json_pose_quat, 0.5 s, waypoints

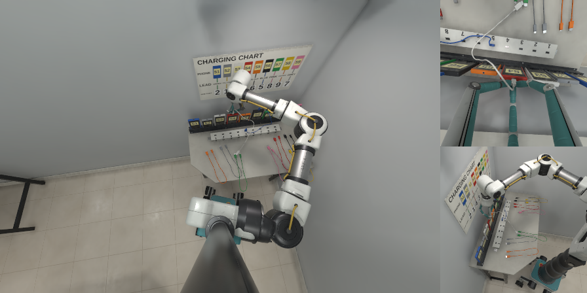R 631 43 184, 7 7 -100, 4 100 7, 3, tips 0 -11 199, 6 7 199, -4 0 196. Base. Camera 38 6 1080, 35 7 -93, 20 -98 0
{"arm": {"position": [0.631, 0.043, 0.184], "rotation": [0.032, 0.022, 0.999, 0.035], "gripper": 0.003, "thumb": [0.000, -0.011, 0.199], "index": [0.006, 0.007, 0.199], "middle": [-0.004, 0.000, 0.196]}, "base": [0.000, 0.000, 0.000]}

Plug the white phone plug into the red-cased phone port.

{"arm": {"position": [0.630, 0.044, 0.181], "rotation": [0.032, 0.016, 0.999, 0.030], "gripper": 0.001, "thumb": [0.000, 0.003, 0.193], "index": [-0.005, -0.010, 0.191], "middle": [0.002, -0.003, 0.194]}}
